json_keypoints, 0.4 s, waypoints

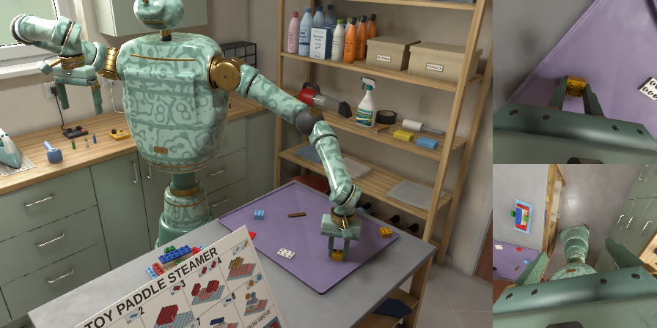R 403 -84 446, 0 0 -100, 0 -100 0, 110. L 287 681 26, 0 -1 -100, 8 -100 1, 31. Base. Camera 1313 772 838, -83 -31 -45, -35 94 -1
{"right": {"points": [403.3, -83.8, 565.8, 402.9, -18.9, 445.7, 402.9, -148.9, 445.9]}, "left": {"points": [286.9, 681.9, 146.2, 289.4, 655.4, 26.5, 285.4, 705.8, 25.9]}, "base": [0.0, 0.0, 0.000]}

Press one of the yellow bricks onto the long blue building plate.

{"right": {"points": [403.3, -84.1, 565.8, 402.9, -19.2, 445.7, 402.9, -149.2, 445.8]}, "left": {"points": [300.1, 655.8, 185.0, 301.4, 634.3, 65.2, 299.7, 675.0, 64.8]}, "base": [-0.1, 0.0, 0.000]}
